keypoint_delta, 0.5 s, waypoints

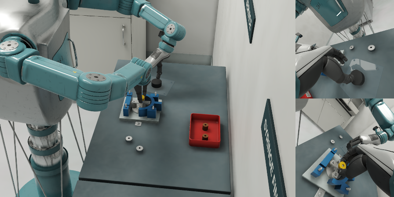R -23 990 1308, 1 100 -1, 15 1 99, 20, tips 15 30 124, 24 66 125, 6 65 125. L 19 1009 1458, 0 100 0, 79 0 62, 52, tips 15 -14 124, 23 -80 126, 6 -80 125. Base. Camera 1062, 0 61 80, 100 0 0

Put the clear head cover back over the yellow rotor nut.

R500500501486500523510500479t502514496i499493498m500493497 L500500500497500498504500503t500500500i500500500m500500500 B500500500
